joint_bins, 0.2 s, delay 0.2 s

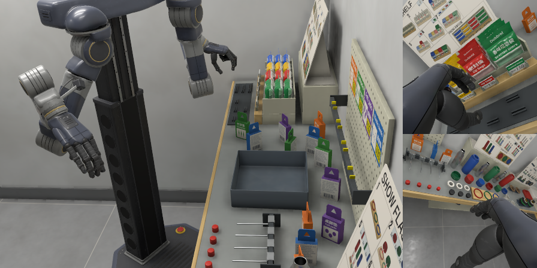R joints 104 37 -41 120 62 -109 -22, 290 -445 1108, 0 -1 -100, 100 0 0, 96, tips 15 -12 123, 21 106 124, 4 106 125, -13 107 122, -28 104 102. L joints 106 12 33 103 52 -115 -79, 12 508 989, 23 17 -96, -77 -56 -29, 41, tips 15 -18 124, 24 -74 126, 6 -75 125, -10 -41 66, -22 -39 60. Torso joints 696. Base. Camera 1200 -979 1708, -60 64 -48, 76 64 -9

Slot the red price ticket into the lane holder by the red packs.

done
